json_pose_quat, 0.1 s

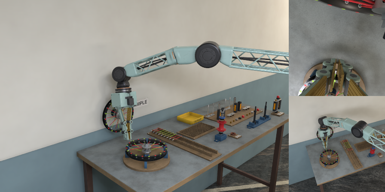R 1078 -115 85, -11 23 -97, -62 -78 -11, 5. Base. Camera 802 1319 733, 12 -95 -28, -99 -12 0
{"arm": {"position": [1.078, -0.115, 0.085], "rotation": [0.090, -0.939, 0.320, 0.090], "gripper": 0.005}, "base": [0.000, 0.000, 0.000]}

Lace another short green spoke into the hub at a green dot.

{"arm": {"position": [1.067, -0.106, 0.078], "rotation": [0.103, -0.934, 0.320, 0.125], "gripper": 0.000}}
